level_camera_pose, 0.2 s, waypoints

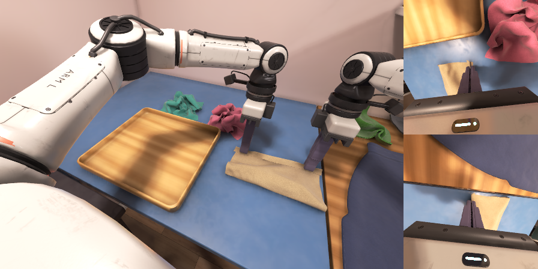R 305 378 292, -6 99 -13, -42 -14 -90, 2. L 134 378 357, -6 99 -13, 42 14 90, 2. Base. Head 32 42. Camera 397, 0 67 74, 100 0 0
R576595323494599487458486410002 L533595339494599487542514590002 B500500500 E500500

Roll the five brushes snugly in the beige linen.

R576595323494599487458486410018 L533595339494599487542514590018 E501500
